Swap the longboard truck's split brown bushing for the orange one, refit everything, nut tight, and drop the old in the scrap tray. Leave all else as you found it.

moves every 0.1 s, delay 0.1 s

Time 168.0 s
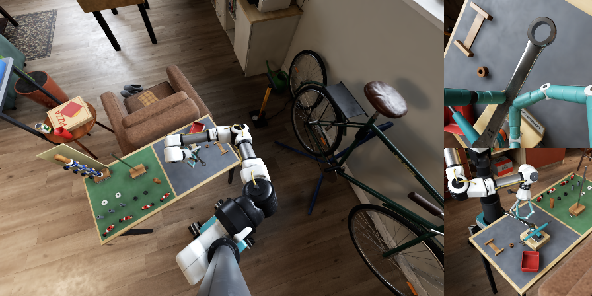C566 R453773357525591534425540447009t500476668i504497667m497498667e518698354

R485496489500502500500
hold
hold
R486495489
hold
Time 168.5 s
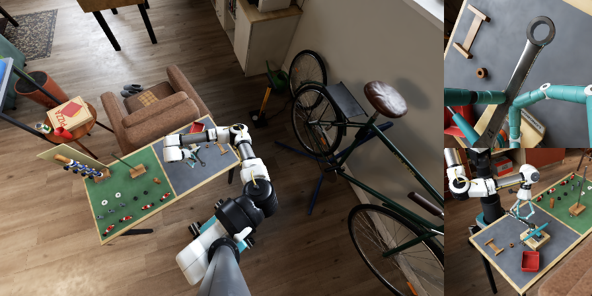C566 R452773357526591533424541450010t500476668i505497667m497497667e517698354

hold
R486496489501500500500
hold
R485496489501501500500
hold
R485495488t500530482
R485495488500500500500
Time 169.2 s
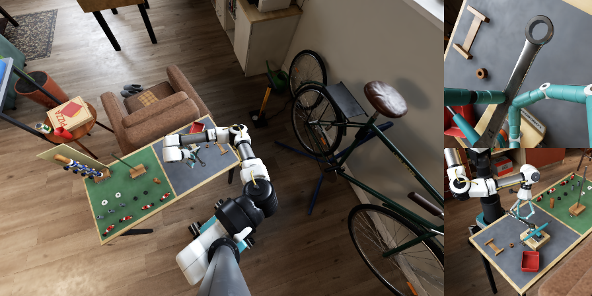C566 R452773357527590533423541451010t500476668i505496667m497497667e516698354

hold
hold
R488496490t500529483i476493482m522492482
R490496491501498500500t500528484i478494483m520493483
R493496493501497500500t500527485i479494484m519494484
R495496494501497500500t500526486i480495485m518494485
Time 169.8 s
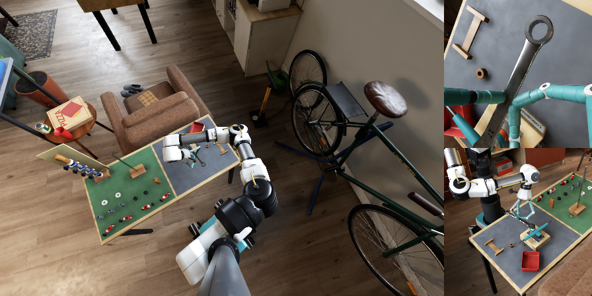C566 R452773357527591533423540451010t500476668i505497667m497497667e517698354

R496496496501497500500t500525487i481495486m518495486
R498496497500497500500t500524487m517495486
R500496498500497500500i482495487
R502497499500497500500t500523488m517494487
R504497498t500522488
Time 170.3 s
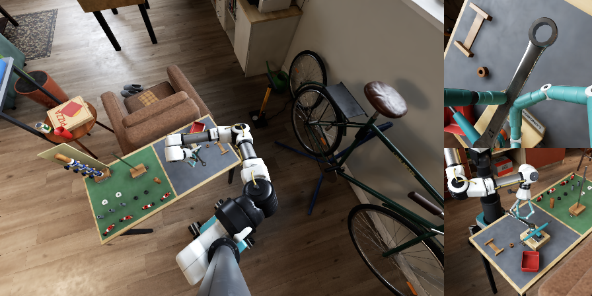C566 R454773358525591534425540447007t500478668i504499667m496499667e521698355

R507497497501498499500m517493487
R509497494
R513497491t500519489
R517492487
R522487485500500500500m518490487
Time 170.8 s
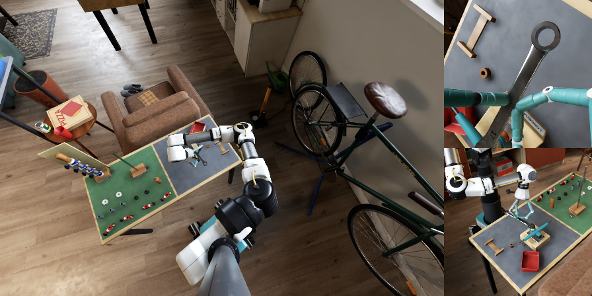C566 R459772359525590535426541446006t500481668i503502667m495502667e526697357

R527480487500501501500
R531477495500502502500i484491488
R536482510498503502500
R540489524496505502500
R543495534495506503500
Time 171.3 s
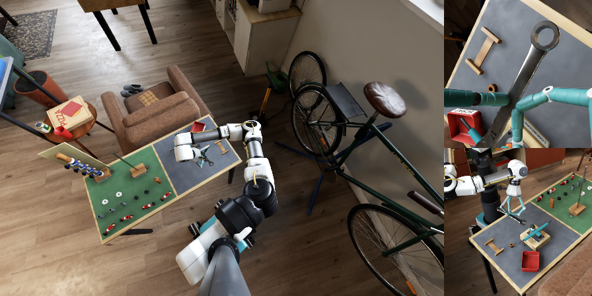C565 R470766358524591533425539447006t500481668i503502666m495502667e536694359

R543497539495506504500e558477499
R544498540495507504500e557475497
R543498540496507504500
R543503539496507504500
R541510538496506503500
